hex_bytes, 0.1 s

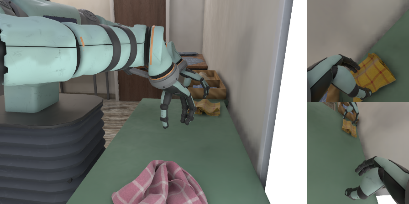R 50 208 520, -5 100 -3, 80 6 60, 46, tips 13 10 104, 18 69 105, 3 69 105. L 163 244 875, 10 100 -2, -98 10 15, 53, tips 13 -6 104, 18 -71 105, 4 -72 105. Base. Camera 297, 0 29 96, 100 1 0

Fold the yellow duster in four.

8008008008008008006EC8008008008008008008008008007FF8117FA82D8167FE7308007E97FF800814800800816800800800800
